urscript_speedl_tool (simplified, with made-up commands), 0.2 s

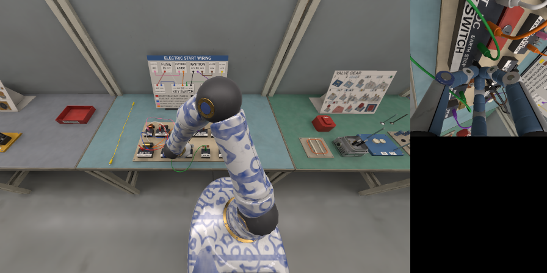R -106 691 397, 9 86 51, 16 -52 84, 2, tips 0 -8 146, 6 5 146, -8 6 145. Base. Head 0 55. Camera 769, 0 82 57, 100 0 0

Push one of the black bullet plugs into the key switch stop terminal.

speedl(in_tool([0.000, 0.000, 0.000, 0.00, 0.00, 0.00]), a=5)
rq_move(255)
set_thumb([0.000, 0.000, 0.000])
set_index([0.000, 0.000, 0.000])
set_middle([0.000, 0.000, 0.000])
set_base([0.000, 0.000, 0.00])
set_head([0.00, 0.00])
